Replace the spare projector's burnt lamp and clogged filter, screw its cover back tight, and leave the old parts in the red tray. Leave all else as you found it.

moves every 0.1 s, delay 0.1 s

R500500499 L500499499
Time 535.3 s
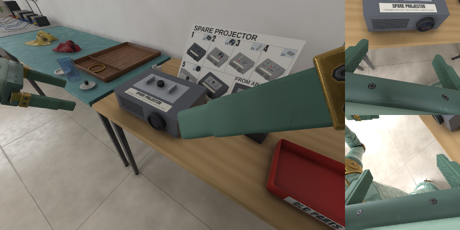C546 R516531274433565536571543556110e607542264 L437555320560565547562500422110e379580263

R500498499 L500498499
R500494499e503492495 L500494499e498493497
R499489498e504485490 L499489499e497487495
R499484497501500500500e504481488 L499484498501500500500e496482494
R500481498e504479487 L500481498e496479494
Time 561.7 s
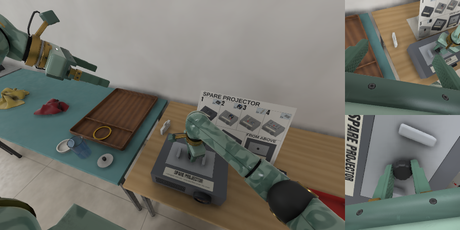C546 R523645325500600500462500592029e569591270 L446558347560565547562499422110e380569279

R500499500500446499500
R500499500500447500500
R500499500500447500500
R500499500500446500500
R500499500500446500500
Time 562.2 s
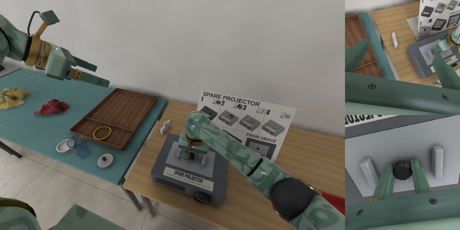C546 R523645325500600500401500515029e570590271 L446557347560565547562499422110e380569279

R500499500500447500500
R500499500500447500500
R500499500500446499500
R500499500500446499500
R499499500500446500500
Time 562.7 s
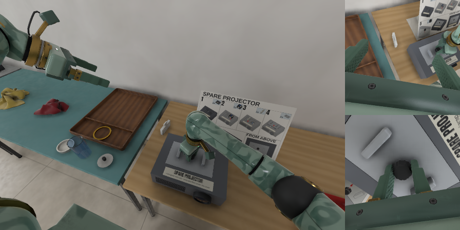C546 R523645325500600500436500423029e571588271 L446557347560565547562500422110e380569279

R499499500500447500500
R499499500500446500500
R499499500500446500500
R499499500500446500500
R499499499500447500500
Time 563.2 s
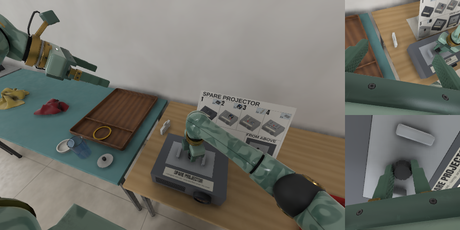C546 R523645325500600500534500406029e571587272 L446557347560565547562500422110e380569279

R499499499500447500500
R499499499500447500500
R499499499500446500500
R499499499500445499500
R500499499500446500500
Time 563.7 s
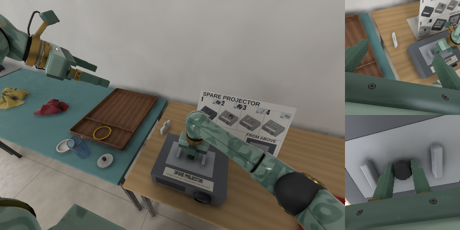C546 R523645325500600500598500481029e572586273 L446558347560565547562499422110e380569279

R500499499500447500500
R500499499500446499500
R500499499500447500500
R500499499500446500500
R500499499500451499500
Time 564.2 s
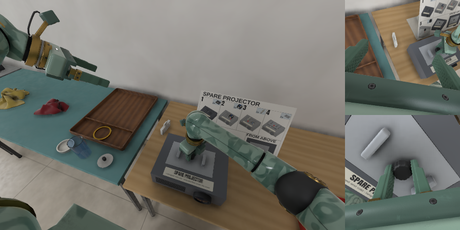C546 R523645325500600500567500574029e572586273 L446558347560565547562499422110e380569278

R500499499500469500500
hold
hold
hold
R501499499500501500513
R501499499500505500500
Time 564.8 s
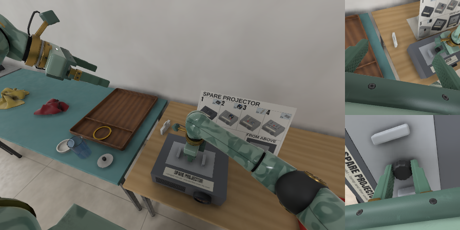C546 R523645325500600500535500594029e572586273 L446558347560565547562499422110e380569279

R500499499500524500500
R500499500500544500500
R500500500500552500500
R500500500500553500500
R500500500500554500500
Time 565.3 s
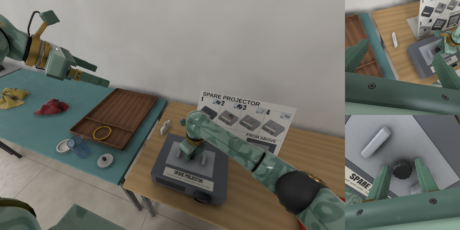C546 R523644325500600500580500560042e572586273 L446558347560565547562499422110e380569279

R500500499500553500500
R500500499500553500500
R500499500500554500500
R500499500500554500500
R500500499500553500500
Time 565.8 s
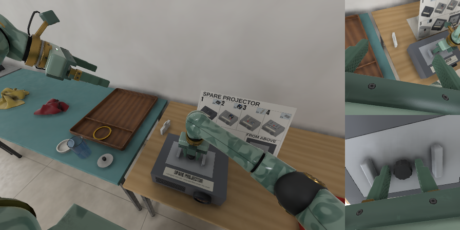C546 R523644325500600500593500462042e572586273 L446558347560565547562499422110e380569279

R500500499500553500500
R501500500500554500500
R500500500500553500500
R500500499500554500500
R500499499500553500500
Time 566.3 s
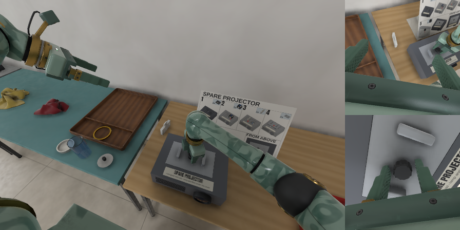C546 R523645325500600500515500401042e572587272 L446558347560565547562499422110e380569279

R500499500500554500500
R500500500500553500500
R500500499500553500500
R500500499500554500500
R500500500500554500500
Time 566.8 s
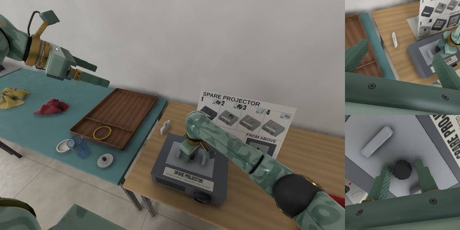C546 R523645325500600500424500435042e571588272 L446558347560565547562499422110e380569279

R500500500500553501500e497505497
R500499499501553501500
R500499499500554500500
R500500500500553500500
R500500499500552500500
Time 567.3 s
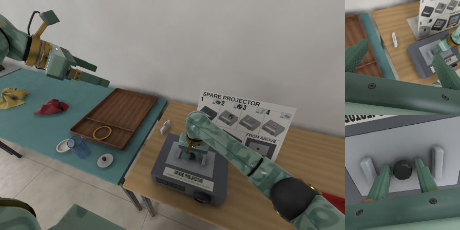C546 R523645325500600500406500533042e570589271 L446558347560565547562500422110e380569279

R500500499500553500500
R500500500500553500500
R500500500500549500460
R500499499501530500460
R500499499501505500471
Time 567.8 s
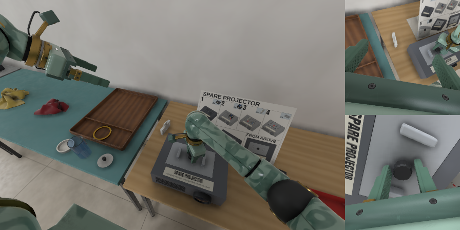C546 R523645325500600500477500597029e569591270 L446558347560565547562499422110e380569279

R500499499500477500500
R500499499500456500500
R500499499500447500500
R500499499500446500500
R500499500500446500500
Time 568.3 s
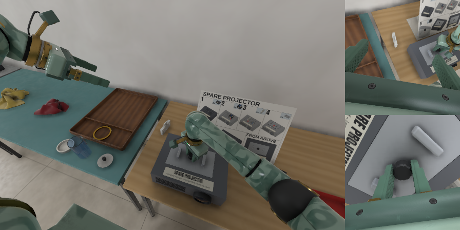C546 R523645325500600500435500576029e569590270 L446558347560565547562499422110e380569278

R500499500500446500500
R500499500500447500500
R500499500500446500500
R500499500500446500500
R500499500500446500500
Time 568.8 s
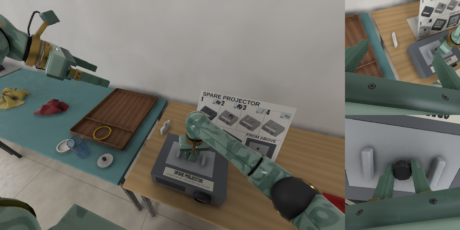C546 R523645325500600500401500483029e570589271 L446558347560565547562500422110e380569279

R500499500500447500500
R500499500500447500500
R500499500500447499500
R500499500500446499500
R499499500500446500500
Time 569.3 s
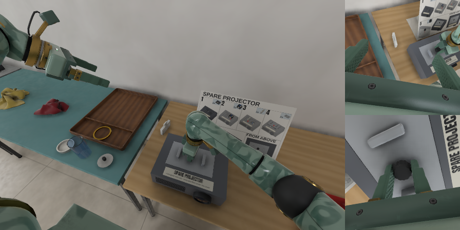C546 R523645325500600500464500407029e571588272 L446558347560565547562499422110e380569279

R499499500500446500500
R500499500500447500500
R500499499500447500500
R500499499500446499500
R500499499500446499500
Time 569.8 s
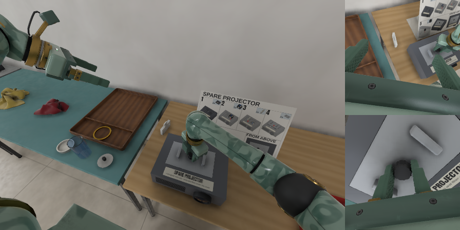C546 R523645325500600500561500421029e572587272 L446558347560565547562499422110e380569278

R500499499500447500500
R500498499500446500500
R500498499500446499500
R500498499500446499500
R500498499500446500500
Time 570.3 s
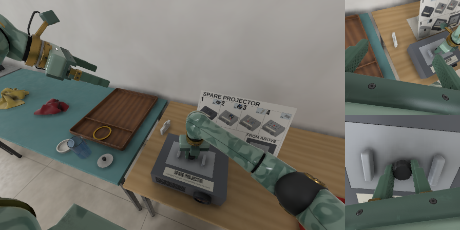C546 R523645325500600500599500512029e572586273 L446558347560565547562499422110e380569278

R500498499500446499500
R500498499500447499500
R500498499500450500500
R500498499500469500500
R500498500500489500500
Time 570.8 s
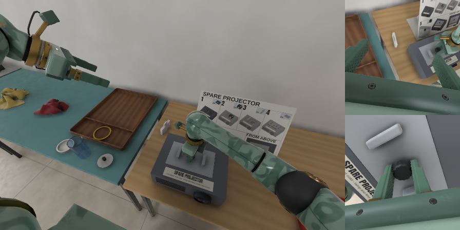C546 R523645325500600500543500590029e573586273 L446558347560565547562499422110e380569278

hold
hold
R500498500500502500513
R500498499500506500500
R500499499500524500500
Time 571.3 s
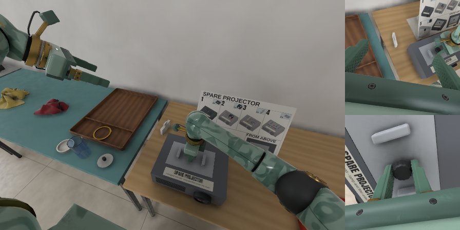C546 R523644325500600500535500594041e572585273 L446558347560565547562499422110e380569279

R501501500500544500500
R501500500500552500500
R500500499500553500500
R500500499500554500500
R500500499500554500500
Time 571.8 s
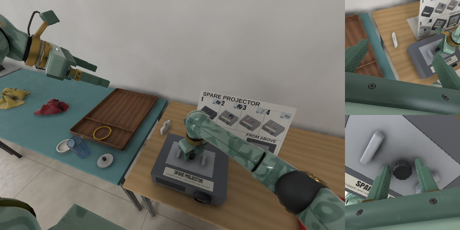C546 R523644325500600500590500544042e572586273 L446558347560565547562499422110e380569279

R500499500500553500500
R500499500500554500500
R500500499500554500500
R500500499500553500500
R500500500500553500500
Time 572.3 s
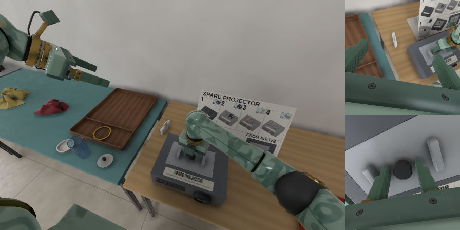C546 R523644325500600500584500445042e572586273 L446558347560565547562499422110e380569279

R500500500500553500500
R500500499500553500500
R500499499500554500500
R500499500500554500500
R500499500500554500500
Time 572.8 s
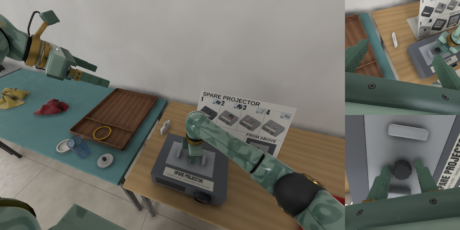C546 R523644325500600500497500400042e572587272 L446558347560565547562499422110e380569279

R500500499500553500500
R500500499500553500500
R500499500500553500500
R500499500500554501500e498505497
R500500499501553501500
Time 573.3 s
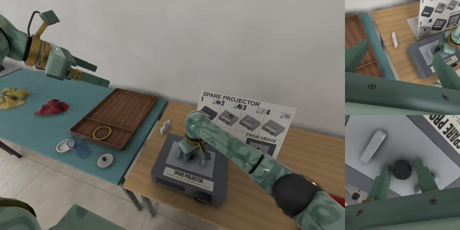C546 R523644325500600500413500452042e571587272 L446558347560565547562499422110e380569279

R500500499500552500500
R500499500500553500500
R500500500500553500500
R500500499500553500500
R500500499500553500500
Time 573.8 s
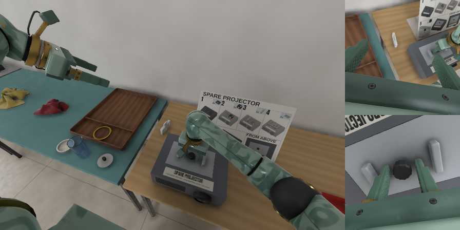C546 R523644325500600500413500550042e570589271 L446557347560565547562499422110e380569279

R500499499500553500500
R500499500501549500460
R500500500501529500460
R500500499500506500471
R500500499500478500500
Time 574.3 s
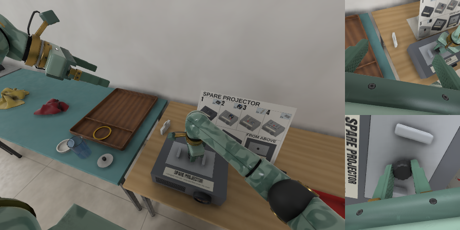C546 R523644325500600500482500598029e569591270 L446557347560565547562499422110e380569279

R500500499500457500500
R500500499500449500500
R500500500500448500500
R500500500500448500500
R500500500500449500500
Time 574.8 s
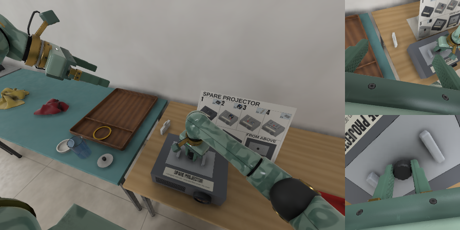C546 R523644325500600500420500560029e570590271 L446557347560565547562500422110e380569279

R500500500500449500500
R500500500500448500500
R500500500500447499500
R500499500500447499500
R500499500500448499500
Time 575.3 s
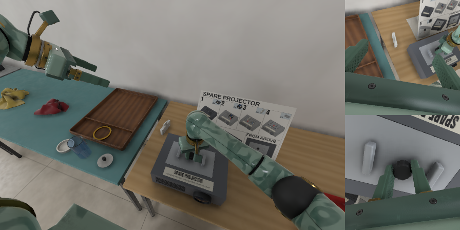C546 R523644325500600500406500466029e571588272 L446557347560565547562500422110e380569279

R500499500500448499500
R499499500500448499500
R499499500500448500500
R499499500501447500500
R499499500501447500500
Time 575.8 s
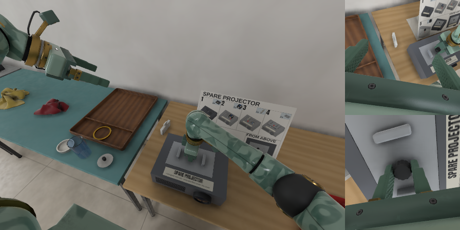C546 R523644325500600499478499402029e571587272 L446557347560565547562500422110e380569279

R499499500500448500500
R499499499500448500500
R499499499500448500500
R499499499500448500500
R500499499500448500500
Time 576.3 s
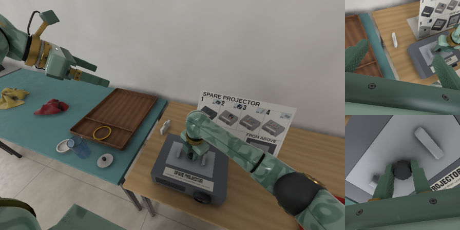C546 R523644325500600500571500430029e572586272 L446557347560565547562499422110e380569278

R500499499500451500500
R500497499500470500500
R500495499
R500496499
R500498500500500500500
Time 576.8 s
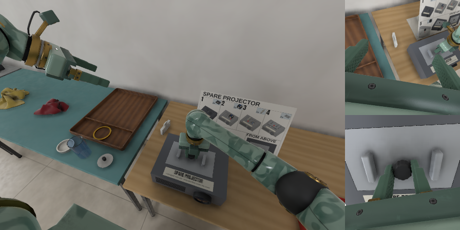C546 R523643325500600500599500489029e572586273 L446557347560565547562499422110e380569279

hold
hold
R500490499
R503482499
R515482498
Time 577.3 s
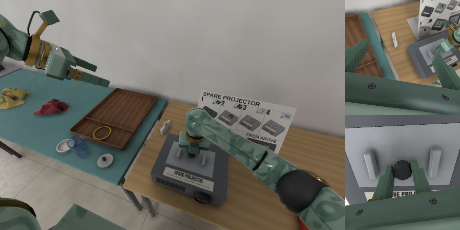C546 R523640325500600500599500489029e573585273 L446557347560565547562499422110e380569279

R529486497
R542491496500499500500
R548497495
R551503495499499500500
R547508496499499500500
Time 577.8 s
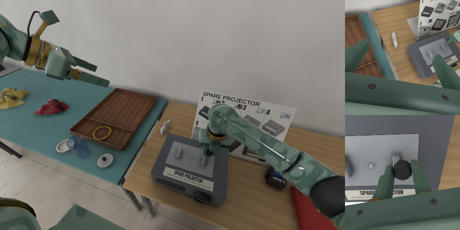C546 R543635323500600501600500490029e588583270 L446557347560565547562499421110e380569279

R534515497500499500500
R520522498
R509521499
R503516499500500500513
R500508499
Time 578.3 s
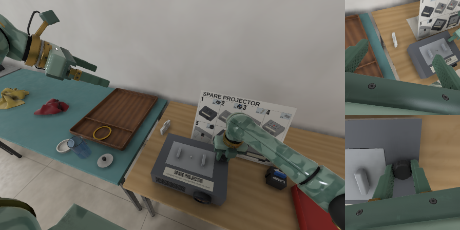C546 R556644323500600500600500491030e596587263 L446557347560565547562499422110e380569279

hold
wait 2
R500500500
hold
hold
R500488500
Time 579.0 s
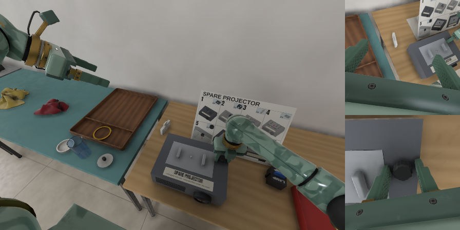C546 R556646323500600500600500491042e596588262 L446557347560565547562499422110e380569279

R499477500501500500500
R493477499505502499500
R486482499509504498500
R482489500512506497500
R480494501514507496503e494509497
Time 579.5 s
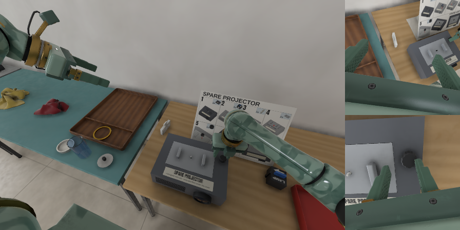C546 R552636323502599510599499487042e598585263 L446557347560565547562499422110e380569279

R479496500514506497500
R479496499514506497500
R479496499514506497500
R481496500513506497500
R485496499511505498500
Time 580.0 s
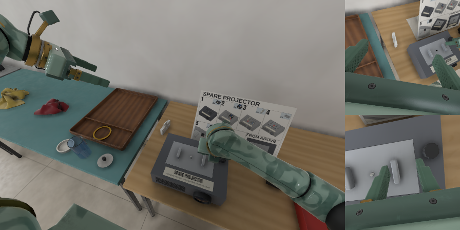C546 R540634322510593535597499475045e594590262 L446557347560565547562499422110e380569279

R488497499508503498500
R494498500504502499500
R498499500
hold
hold
R501508499500499500490
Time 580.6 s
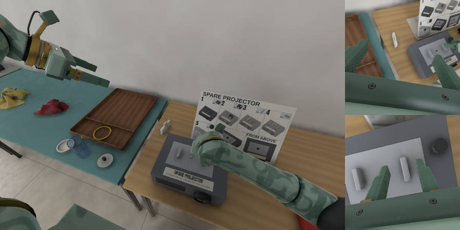C546 R536633322514589544595500470045e590592262 L446557347560565547562500422110e380569279

R501517499500499500487
R501519499
R500517499
R500515500
R500513500
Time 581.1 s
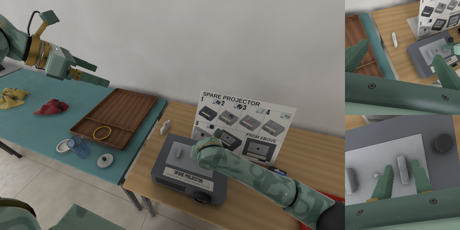C546 R536640322513589544596500471032e590594260 L446557347560565547562499422110e380569279

R500508499
hold
hold
R500499500500500500468
hold
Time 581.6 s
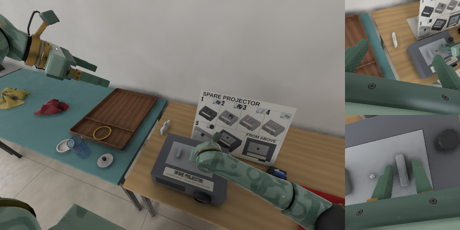C546 R536644322513589544596500471032e590595259 L446557347560565547562499422110e380569279

hold
hold
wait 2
R500487499
R503475498
R514472491
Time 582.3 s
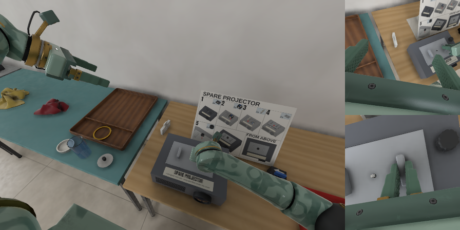C546 R536642322513589544596500471011e590595260 L446557347560565547562499422110e380569279

R526475482
R536483476
R543492473
R547497472
R548499474
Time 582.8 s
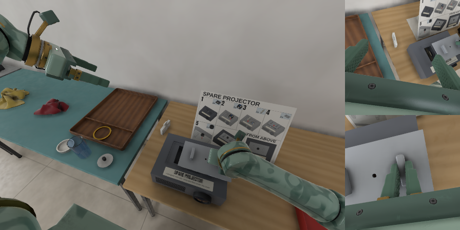C546 R552631312513589544596500471011e606591251 L446557347560565547562499421110e380569279

R550500477
R552500481500501500500
R553499483
R551500483
R548506480
